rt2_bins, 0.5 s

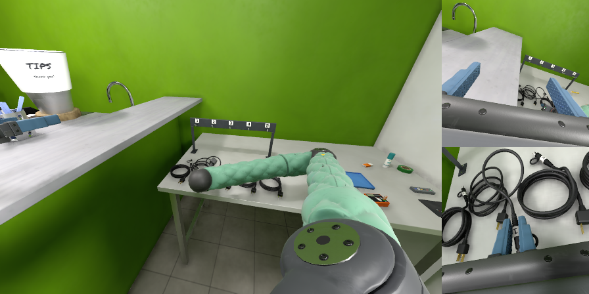R 616 -469 50, 53 -63 -57, -82 -54 -18, 12. L 677 -3 431, 60 -80 -7, -79 -60 9, 110. Camera 125 -66 542, 63 -63 -45, -70 -71 0

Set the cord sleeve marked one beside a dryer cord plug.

0 124 133 110 128 128 126 255 128 128 128 128 128 128 0
